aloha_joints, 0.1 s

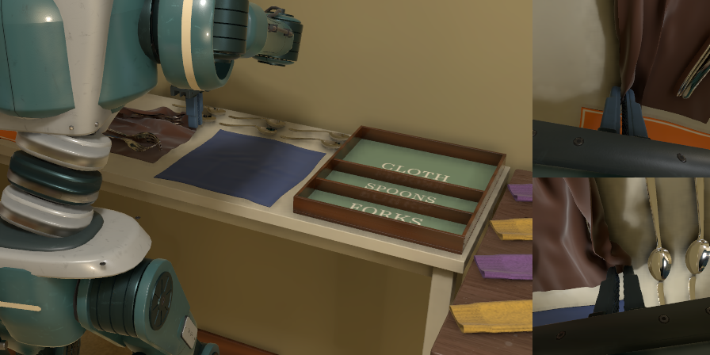R joints 69 11 -84 59 71 -82 -26, 545 -59 21, 0 -2 -100, 97 -26 0, 7. L joints 66 20 -76 59 68 -84 -68, 570 155 24, 0 0 -100, -97 26 1, 5. Torso joints 376. Base. Camera -992 -493 719, 87 16 -46, 18 -98 1
[1.152, 0.356, -1.321, 1.032, 1.185, -1.458, -1.186, 0.04, 1.203, 0.185, -1.470, 1.036, 1.234, -1.428, -0.450, 0.07, 0.376, 0.000, 0.000, 0.000]

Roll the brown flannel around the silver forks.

[1.152, 0.356, -1.321, 1.032, 1.185, -1.458, -1.186, 0.04, 1.203, 0.185, -1.470, 1.037, 1.234, -1.429, -0.450, 0.04, 0.376, 0.000, 0.000, 0.000]
